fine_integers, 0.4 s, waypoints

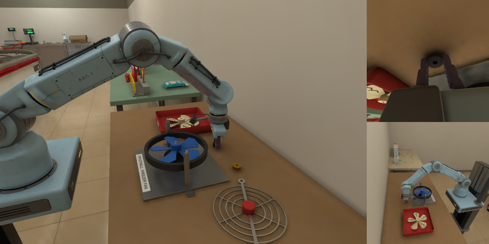R 695 22 17, 0 1 -100, -30 -95 -1, 27. Base. Camera 356 -621 429, 28 87 -41, 95 -31 -2
69516,2199,1743,-30959,4765,19,2667,0,0,0

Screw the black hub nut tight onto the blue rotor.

67555,1509,11133,-31326,-1442,-30,1819,2,-12,1
